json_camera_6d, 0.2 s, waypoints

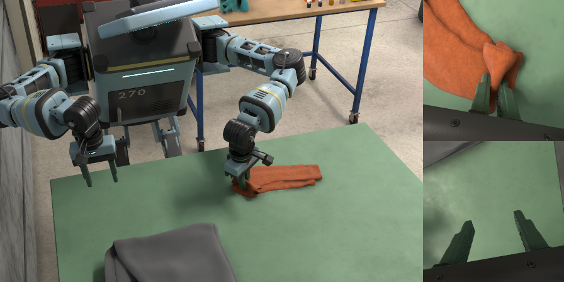R -290 101 1423, 11 80 59, -98 18 -6, 58. L 101 131 1637, 11 73 67, -64 57 -52, 11. Base. Camera 1091, 0 -81 -59
{"right": {"position": [-0.290, 0.101, 1.423], "rotation": [0.155, 0.575, -0.803, -0.982, 0.181, -0.060], "gripper": 0.058}, "left": {"position": [0.101, 0.131, 1.637], "rotation": [0.765, 0.372, -0.525, -0.635, 0.572, -0.519], "gripper": 0.011}, "base": [0.000, 0.000, 0.000]}

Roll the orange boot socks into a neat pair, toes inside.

{"right": {"position": [-0.289, 0.101, 1.423], "rotation": [0.155, 0.582, -0.798, -0.981, 0.186, -0.055], "gripper": 0.058}, "left": {"position": [0.099, 0.124, 1.631], "rotation": [0.764, 0.371, -0.528, -0.636, 0.577, -0.513], "gripper": 0.007}, "base": [0.001, 0.000, -0.001]}
